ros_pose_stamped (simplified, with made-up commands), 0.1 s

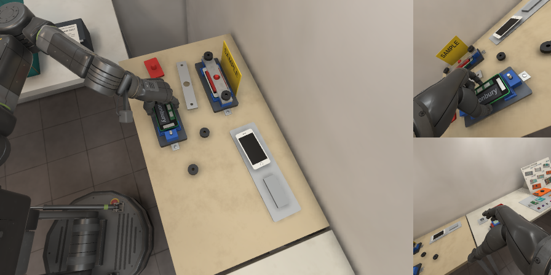R 385 -202 1164, 39 70 -60, 89 -44 7, 96, tips 15 -12 123, 21 106 124, 4 106 125, -13 107 122, -28 104 102. L 428 385 894, 0 0 -100, -96 -28 0, 35, tips 15 -14 125, 16 -83 125, 6 -45 63, -10 -43 56, -22 -41 51. Camera 525 40 1525, 5 37 -93, 100 -6 3
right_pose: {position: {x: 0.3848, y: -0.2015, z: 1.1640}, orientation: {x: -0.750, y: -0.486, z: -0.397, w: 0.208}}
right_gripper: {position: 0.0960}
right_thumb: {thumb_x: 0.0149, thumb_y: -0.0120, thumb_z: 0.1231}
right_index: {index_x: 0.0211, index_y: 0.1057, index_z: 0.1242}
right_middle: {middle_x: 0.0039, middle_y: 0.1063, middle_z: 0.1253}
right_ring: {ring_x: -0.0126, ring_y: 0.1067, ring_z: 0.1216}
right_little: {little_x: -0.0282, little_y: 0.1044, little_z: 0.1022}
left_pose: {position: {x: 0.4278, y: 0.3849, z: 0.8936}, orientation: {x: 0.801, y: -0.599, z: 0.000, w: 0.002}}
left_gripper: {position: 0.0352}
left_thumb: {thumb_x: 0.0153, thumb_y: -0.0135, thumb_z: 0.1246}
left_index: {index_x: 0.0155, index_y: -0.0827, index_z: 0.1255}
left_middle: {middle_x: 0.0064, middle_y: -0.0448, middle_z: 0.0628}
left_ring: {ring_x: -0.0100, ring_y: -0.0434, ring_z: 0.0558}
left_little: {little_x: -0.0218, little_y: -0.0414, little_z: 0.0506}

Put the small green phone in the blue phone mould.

right_pose: {position: {x: 0.3848, y: -0.2015, z: 1.1640}, orientation: {x: -0.750, y: -0.486, z: -0.398, w: 0.208}}
left_pose: {position: {x: 0.4270, y: 0.3848, z: 0.8873}, orientation: {x: 0.801, y: -0.599, z: 0.000, w: 0.002}}
left_gripper: {position: 0.0203}
left_thumb: {thumb_x: 0.0160, thumb_y: -0.0251, thumb_z: 0.1236}
left_index: {index_x: 0.0163, index_y: -0.0711, index_z: 0.1248}
left_ring: {ring_x: -0.0101, ring_y: -0.0436, ring_z: 0.0556}
left_little: {little_x: -0.0214, little_y: -0.0414, little_z: 0.0506}
